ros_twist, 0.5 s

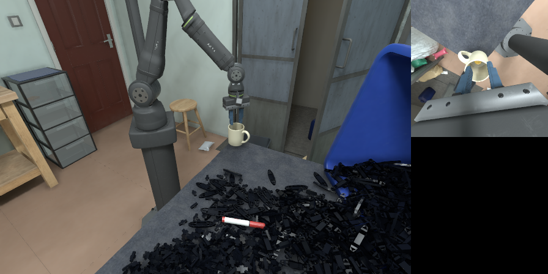R 140 392 866, 1 1 -100, 10 -100 -1, 35. Camera 1006 122 1348, -84 12 -53, 17 98 -6

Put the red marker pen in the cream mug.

twist: {linear: {x: 0.217, y: -0.076, z: 0.000}, angular: {x: 0.03, y: -0.14, z: 0.58}}
gripper: {position: 0.032}
